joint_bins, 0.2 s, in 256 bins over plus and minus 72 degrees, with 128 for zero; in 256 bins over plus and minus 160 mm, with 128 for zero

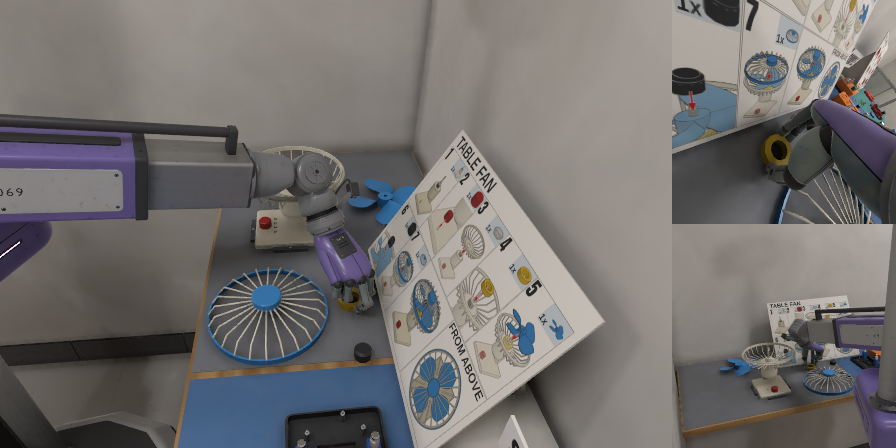R joints -39 76 123 -38 -71 87, 606 312 17, 0 0 -100, 79 -61 0, 40, tips 15 16 122, 23 71 123, 6 71 123, -8 29 70, -17 30 60. Torso joints 709. Camera 718 -220 596, -21 77 -61, 96 27 1

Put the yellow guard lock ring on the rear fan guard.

128 129 126 128 128 127 68 128 128 128 128 128 128 128 128 128 128 127 126 128 128 128 128
